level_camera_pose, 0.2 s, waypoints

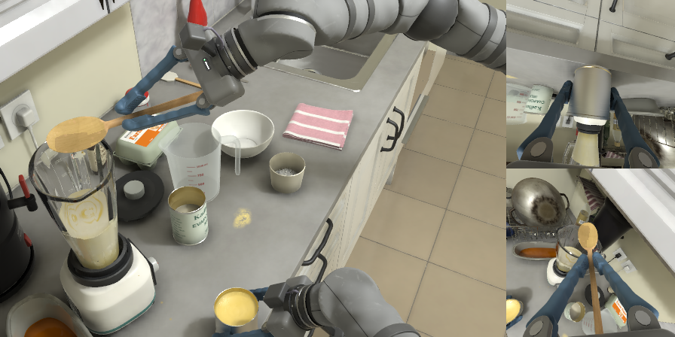R -174 455 611, -86 50 -11, -42 -58 69, 9. L -31 813 504, -68 67 29, -39 0 -92, 74. Camera 1763, 0 67 74, 100 0 0
R456614403414550489458442569009 L492703376432567529461500408074

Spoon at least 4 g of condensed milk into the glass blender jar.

R476616411429559461445488583000 L492703376432568529461500408068
